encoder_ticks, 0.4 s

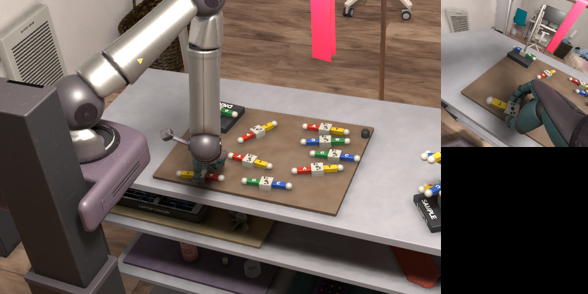R joints 33 68 -8 123 -60 -53 19, 355 -79 33, -4 31 -95, 99 12 0, 31, tips 15 24 124, 23 70 126, 6 71 125, -10 40 66, -21 39 59. Torso joints 821. Base. Camera -837 -837 1176, 69 40 -60, 42 -90 -12
2423,2825,1958,3452,1367,1448,2267,31,15,24,124,23,70,126,6,71,125,-10,40,66,-21,39,59,821,0,0,2048

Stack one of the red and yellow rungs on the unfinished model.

2423,2829,1958,3450,1371,1448,2264,14,16,30,123,24,64,125,6,67,125,-10,40,66,-22,39,59,821,0,0,2048
